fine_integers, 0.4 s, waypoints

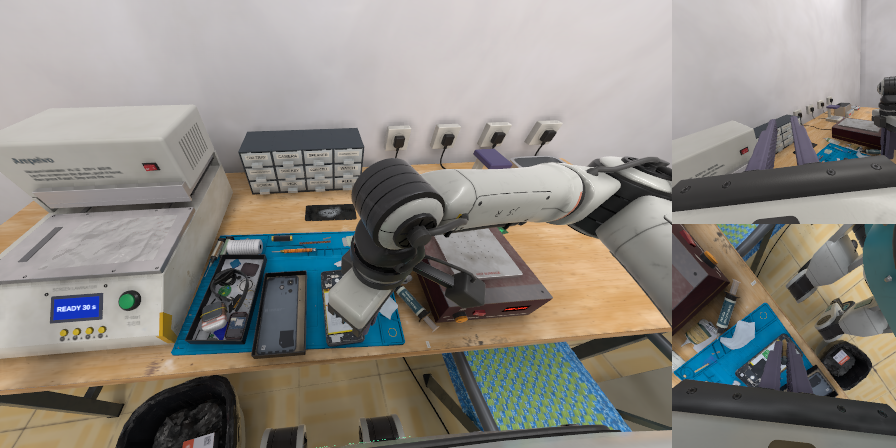R 291 -69 94, 0 0 -100, -69 72 0, 9. L 377 345 354, 73 -68 1, -68 -73 0, 24. Base. Head -5 46. Camera 150 -7 478, 69 -6 -72, -9 -100 0
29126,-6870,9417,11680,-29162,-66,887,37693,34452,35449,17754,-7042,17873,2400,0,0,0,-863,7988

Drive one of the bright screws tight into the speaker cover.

29100,-7034,9051,4128,-31213,-14,0,37692,34464,35436,17757,-7042,17873,2400,-3,1,0,-863,7984
